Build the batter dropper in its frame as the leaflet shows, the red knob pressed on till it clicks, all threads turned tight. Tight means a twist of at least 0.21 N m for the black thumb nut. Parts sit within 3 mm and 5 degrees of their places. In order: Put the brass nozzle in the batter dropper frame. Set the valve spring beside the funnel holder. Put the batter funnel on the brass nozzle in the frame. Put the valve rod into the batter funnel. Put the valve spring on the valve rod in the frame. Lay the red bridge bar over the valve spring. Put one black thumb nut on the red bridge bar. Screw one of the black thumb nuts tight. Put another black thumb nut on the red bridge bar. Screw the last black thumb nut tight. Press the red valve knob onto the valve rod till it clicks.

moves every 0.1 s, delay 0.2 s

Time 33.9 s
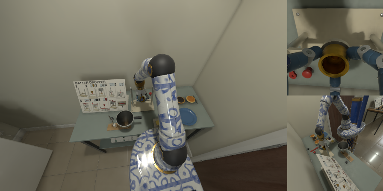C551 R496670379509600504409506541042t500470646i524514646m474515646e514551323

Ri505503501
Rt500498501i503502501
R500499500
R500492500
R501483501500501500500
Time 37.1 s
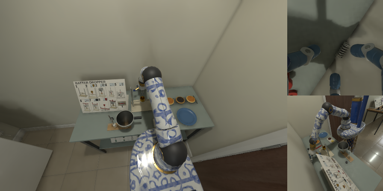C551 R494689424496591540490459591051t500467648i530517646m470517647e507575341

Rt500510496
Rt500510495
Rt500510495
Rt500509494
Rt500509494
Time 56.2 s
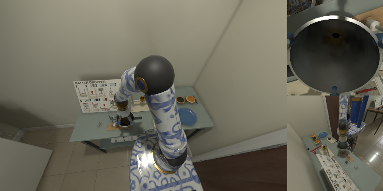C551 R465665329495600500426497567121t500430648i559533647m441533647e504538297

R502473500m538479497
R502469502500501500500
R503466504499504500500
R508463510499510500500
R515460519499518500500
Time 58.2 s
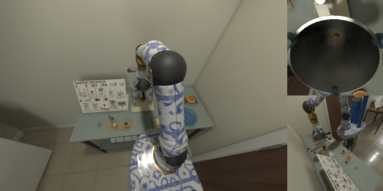C551 R496628378500600499567501575120t500430648i558533647m441533647e513538303

hold
hold
R500500500
hold
R500500500
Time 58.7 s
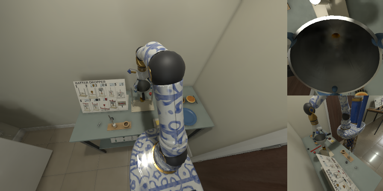C551 R496629378500600500567500574120t500430648i558533647m441533647e512539304

Rm537476497
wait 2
R501502501498499501500
R501504502497499501500
R501506502
R501508501499500500500
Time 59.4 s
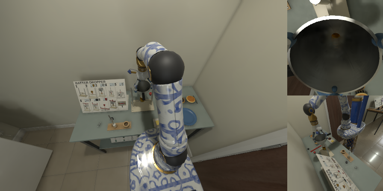C551 R496630378499600498567502574120t500430648i558533647m441533647e512539305

R501508500
R501508501
R500508500i464477497
R500509499
R500509499
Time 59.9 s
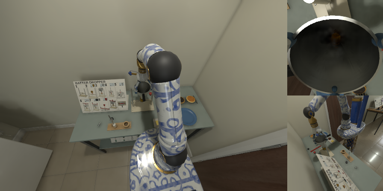C551 R497635379499600497567503575120t500430648i558533647m441533647e511541307

R500509499
R500509499
R500508499
R501504499
hold
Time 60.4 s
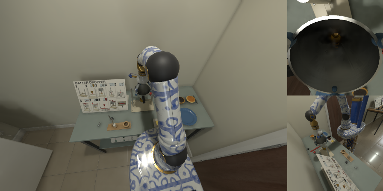C551 R497640379499600497567503575120t500430648i559533647m441533647e511542309

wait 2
R500501500t500513502i481488502m519487502
Rt500501500i500500501m500500501
Rt500499500i501500500m499500500
Rt500499500i501500500m499500500
Rt500499500i501501500m499500500
Rt500498500i502501500m498501500
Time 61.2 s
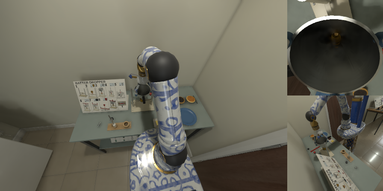C551 R497641379499600497567503575125t500427647i561534647m439534647e511542309

Rt500494500i506504500m494504500
Ri506504500
Rt500498500
Ri501502500m499501500
R500495500
R500488500
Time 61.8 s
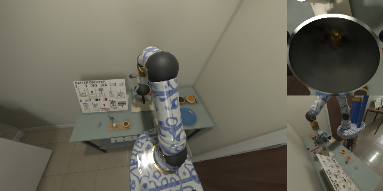C551 R497641379499600497567503575140t500421647i568538647m433538647e511542309

R500483499
R500482499
R500486500
R500493501
hold
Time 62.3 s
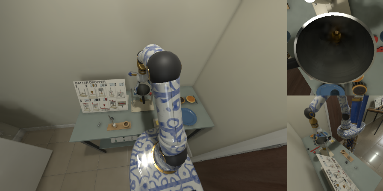C551 R497635378499600497567503575140t500422647i568539647m432539647e512540307

hold
R499493498t500503500i498499500m502499500
R496484495t500508500i493496500m507496500
R488477489t500511500i490494500m510495500
R480474482t500509499i491495499m510495499
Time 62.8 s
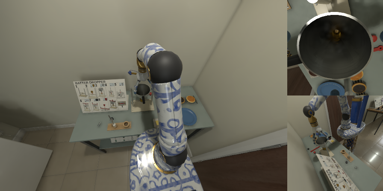C551 R496632378499600497567503575139t500423647i567539647m433538647e512540306

R472475475t500506499i491495499m510495499
R466479469t500505500i490494500m510494500
R464488466t500505500i489494500m511494500
R462494466500500500500t500507500i489494500m511493500
R462499466t500508500i489494500m511494500
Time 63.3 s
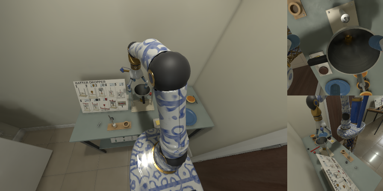C551 R485620368499600498567502574106t500436647i552530646m448530646e512536296

R462502465501500500500t500508500i489494500m511494500
R462504465t500508500i490494500m510494500
R463506465t500509500i490494500m510494500
R464511466500500500500t500510500i490494500m510494500
R464515467t500512500i490494500m510494500
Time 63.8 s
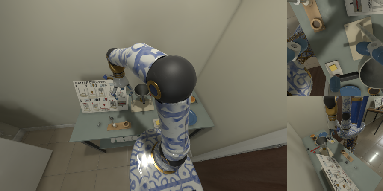C551 R464619349500600500567501574073t500448647i536521646m465521646e511533288

R465520468500500500500t500512500i490494500m509495500
R467524470t500512500i496497500m504498500
R473527475t500513500i496498500m504498500
R479528481t500504500m502499500
R488524488t500506498i489494496m511494496
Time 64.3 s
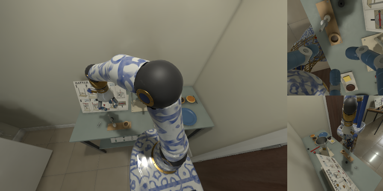C551 R445629332501600500567499574041t500466647i522513647m478513647e504535286

R495517495t500503500i499499500m501499500
R499508499t500506498i495497498m505497498
R500502500t500514494i486492492m514492492
R500500500t500499500i502501501m498501501
Rt500497503i508504504m492504504
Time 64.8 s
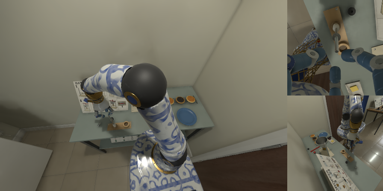C551 R439639326500600500567500575025t500476646i517510645m484510645e498537288

R500501500m489506505
R500506501i505503502
R500512502500500499500
R500517503
R500518502
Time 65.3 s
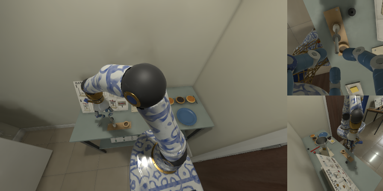C551 R439641326500600500567500575029t500477647i519511647m481511647e498538288

R500517500
R500513500
R501508500
hold
hold
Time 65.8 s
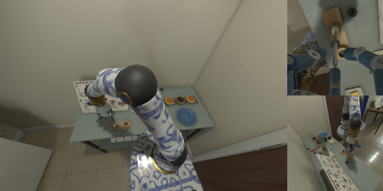C551 R439649327501600500567499575030t500477647i520511647m480511647e494540291

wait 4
R500499500
hold
hold
hold
Rt500506500i495497500m504498500
hold
Rt500506500i495497500m505498500
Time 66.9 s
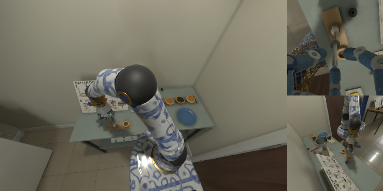C551 R439650327501600500567499575029t500477647i520511647m480511647e494540291

Rt500506500i495497500m505497500
Rt500506500i495497500m505497500
Rt500506500i495497500m505497500
Rt500506500i494497500m505497500
Rt500506500i494497500m505497500
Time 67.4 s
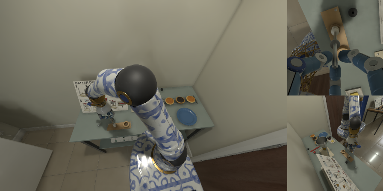C551 R439650327501600500567499575011t500488647i512507647m487507647e494540291

Rt500502499i498499499m501499499
Rt500508495i489493492m511493493
Rt500516490i479488484m521488485
Rt500521486i474485478m527485479
R500495500t500520487i474486480
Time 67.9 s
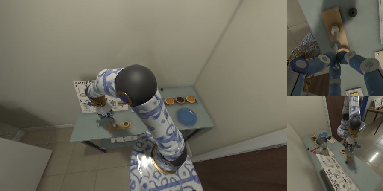C551 R439650327501600500567499575003t500492647i508504647m490505647e494540291

R500486500m526486480
R500478500
R501472501
R505465505
R512458512
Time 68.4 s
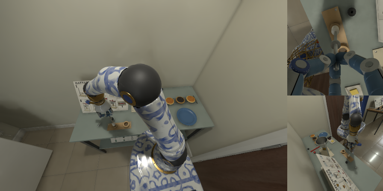C551 R439643327501600500567499575001t500494646i507504646m491505646e496539289

R518454518
R522455522
R524457524
R526457526
R527458527
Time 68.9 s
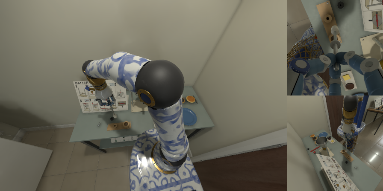C551 R447620335500600500567500574001t500494646i507504646m491505646e506534286

R527460528
R528461529
R530462530501499500500
R531466531i475488481
R533469532
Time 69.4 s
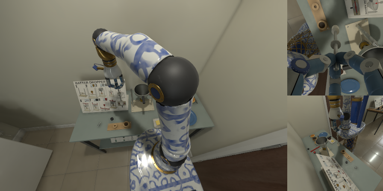C551 R462598350500600500567500574001t500494646i507504646m491505646e512533286

R536476534
R539484535
R540497534
R538514531500500500500
R533529525
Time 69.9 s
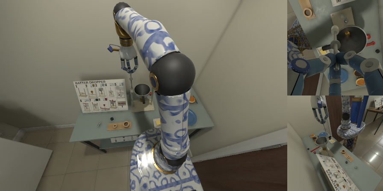C551 R481585368500600500566500575001t500494646i507504646m491505646e513534293

R526542519
R517547512
R510548506
R505540502t500518488m527485479
R501529501
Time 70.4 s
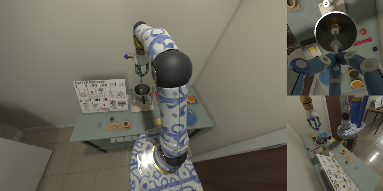C551 R495605378500600499566501575001t500494646i507504646m491505646e515536300

R500516500
R500507499
R500501499
hold
hold
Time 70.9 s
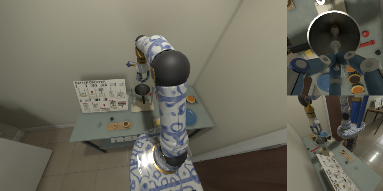C551 R496616379500600500566500575001t500494645i507504646m491505646e514537301

R498501499501501498500
R497504497502501496500t499518489i474489481
R497506497501500496500
R499508499
R500509500
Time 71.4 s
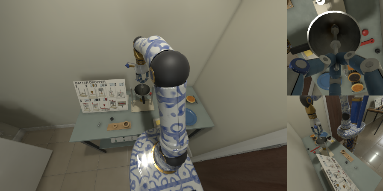C551 R495617378503600502567497575001t500494645i507504646m491505646e514537300

R500509500
R500508499
R500509500
R500510500
R500512500
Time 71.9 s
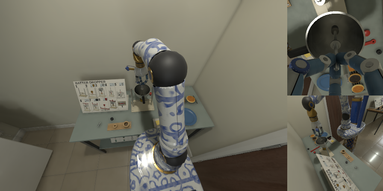C551 R495622378504600501566496575001t500494646i507504646m491505646e513538301

R501512500
R501511500
R500507500
hold
hold
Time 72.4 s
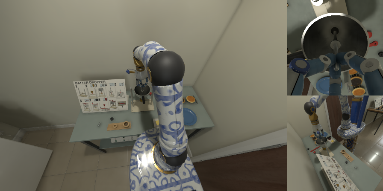C551 R495628378504600501566496575001t500494646i507504646m491505646e512538303

hold
R501500500t500509495i486494492m515492491
Rt500499500i499500500m501500500
Ri501500500m499500500
Rt500499500i501501500m499501500
Rt500499499i501501499m499501499
Rt500498499i502501499m498501499
Rt500490500i507504499m493504499
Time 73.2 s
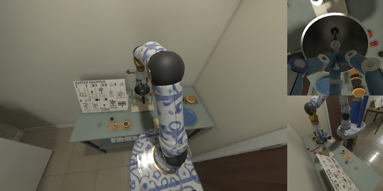C551 R496629378504600502566496575006t500491646i510505647m488507647e512538303

Rt500485501i512507500m488507500
Rt500487501m491505501
Ri507504501
Rt500497500
hold
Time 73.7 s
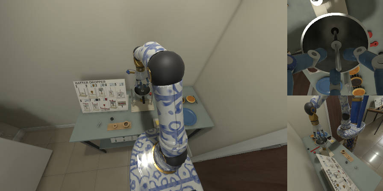C551 R496629378504600502566496575032t500476646i520512646m478513646e512539303

R500497500
R500492500
R500486500
R500481499
R500480500
R500484500
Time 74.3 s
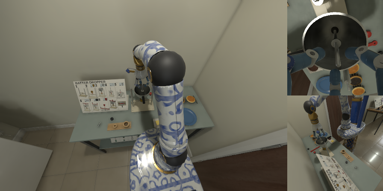C551 R496626378504600502566496575035t500474646i522513647m478513647e512538302

R500490500
hold
hold
hold
Rt500497501i503502501m497502501
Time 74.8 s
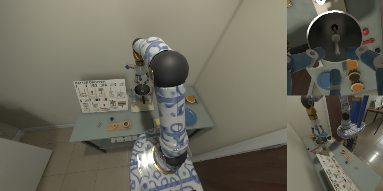C551 R495619378504600502566496575035t500474646i522513647m478513647e513537301

Rt500483505i514508504m486508504
Rt500466505i531518504m469518504
Rt500457501i541524500m459523500
Rt500464496i534520496m466520496
Rt500476495
hold
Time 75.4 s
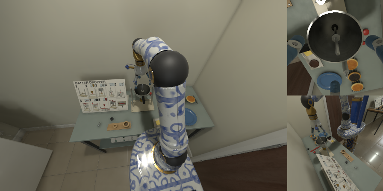C551 R495619378504600502566496575117t500434651i558534651m442533651e513537301

Rt500495498
Rt500499499
R497500500500496500500t500507499i496498499m504497499
R492500500500490500500t500513500i491495499m509495499
R485500499500481499500t500512500i491494499m509495499
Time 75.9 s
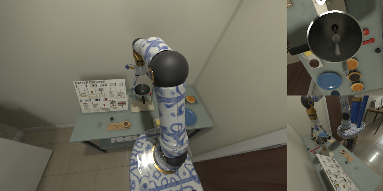C551 R495619378504600502566496575142t500417646i570541647m430541647e513537301

R478501498499471499500t500509500i490494500m509495500
R472502496498464500500t500506500i489494500m510494500
R468504495498460500500t500505500i489494500m510494500
R465507493499457500500t500505500i490494500m510494500
R463511490499457500500t500507500i490494500m510494500
